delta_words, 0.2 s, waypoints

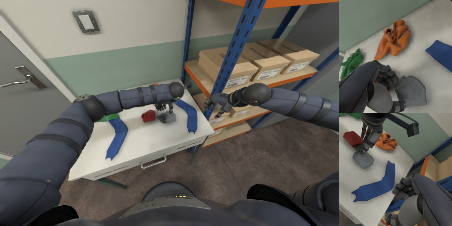R 214 444 353, 0 100 0, -50 0 87, 44, tips 15 17 124, 21 76 125, 4 76 125, -13 77 122, -27 79 109. L -14 514 426, 8 99 -10, 63 -13 -77, 42, tips 15 -18 124, 21 -75 125, 4 -75 125, -12 -76 122, -28 -77 109. Base. Head -5 52. Camera 1408, 0 79 62, 100 0 0

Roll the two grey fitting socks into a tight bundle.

R right 0 open 1t500500500i500500500m500501499r500501500l500500500 L right 5 down 16 near 14 tipaway 3 cw 4 tipleft 2 open 1t500500500i500500500m500500500r500500500l500500500 B500500500 E500500
